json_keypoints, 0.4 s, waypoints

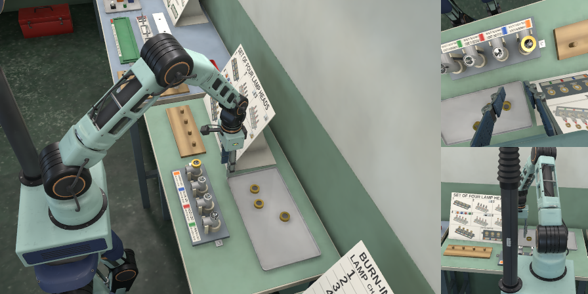R 496 178 106, -2 0 -100, -5 100 0, 50. Base. Camera 203 -697 1182, 20 65 -73, 97 -25 4
{"arm": {"points": [497.4, 177.9, 225.7, 497.2, 142.7, 105.7, 493.9, 212.9, 105.7]}, "base": [0.0, 0.0, 0.000]}

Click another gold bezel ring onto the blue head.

{"arm": {"points": [586.4, 126.8, 191.4, 587.0, 91.6, 71.4, 583.7, 161.8, 71.3]}, "base": [-0.1, 0.0, 0.000]}
